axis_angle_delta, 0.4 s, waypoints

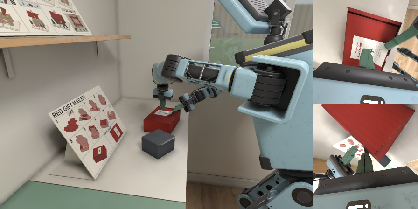R 558 -46 94, 31 91 -29, -56 -7 -82, 0. L 608 7 108, 6 -16 -99, -95 -31 0, 0. Base. Camera -56 930 535, 58 -74 -34, -79 -62 2

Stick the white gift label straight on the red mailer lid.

right position: 0.0 0.0 0.0; rotation: -0.77 0.19 0.61 0.1; gripper: 0.0
left position: 0.5 0.2 -1.5; rotation: 0.43 -0.87 0.23 1.8; gripper: 0.0
base: 0.0 0.0 0.0
